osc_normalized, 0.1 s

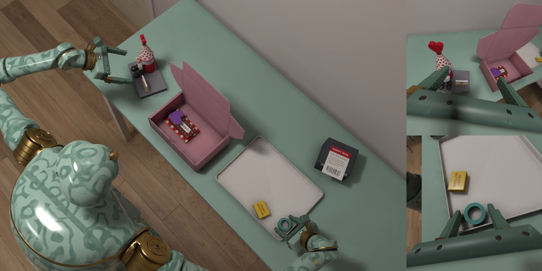R 502 -479 20, 10 65 -75, 99 -17 -1, 60. L 507 290 235, 67 -47 -58, -58 -81 -1, 110. Base. Camera 122 -410 1439, 29 25 -93, 67 -75 1

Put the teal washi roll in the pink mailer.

[0.000, 0.000, 0.000, 0.000, 0.000, 0.000, -0.04, 0.000, 0.000, 0.000, 0.000, 0.000, 0.000, -1.00, 0.000, 0.000, 0.000]
